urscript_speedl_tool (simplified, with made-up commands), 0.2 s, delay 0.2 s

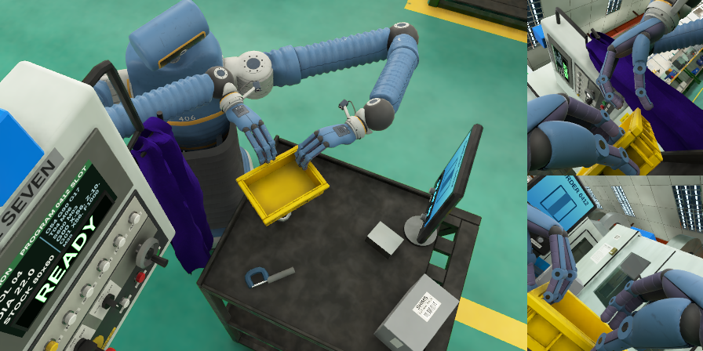R -27 1027 610, 35 73 -58, 38 -68 -63, 37, tips 15 16 145, 23 67 142, 6 68 142, -10 68 137. L 76 1071 616, -62 71 -34, 62 71 35, 6, tips 15 -32 145, 23 -54 143, 6 -53 143, -10 -57 137. Camera 1209, -3 88 47, 100 3 0

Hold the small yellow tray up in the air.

right: speedl(in_tool([0.004, -0.025, 0.056, 0.00, 0.00, 0.00]), a=5)
right: rq_move(191)
right: set_thumb([0.001, 0.010, 0.004])
right: set_index([0.000, -0.009, 0.000])
right: set_middle([0.000, -0.008, 0.000])
right: set_ring([0.000, 0.000, 0.000])
left: speedl(in_tool([0.001, 0.002, -0.003, 0.00, 0.00, 0.00]), a=5)
left: rq_move(255)
left: set_thumb([0.000, 0.000, 0.000])
left: set_index([0.000, 0.000, 0.000])
left: set_middle([0.000, 0.000, 0.000])
left: set_ring([0.000, 0.000, 0.000])
